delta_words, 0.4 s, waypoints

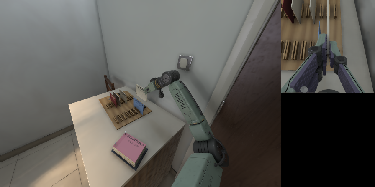R 43 331 607, -45 66 61, 80 0 59, 3. Base. Camera 552, 0 50 86, 100 0 0

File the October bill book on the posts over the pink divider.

R up 11 tipaway 0 close 3
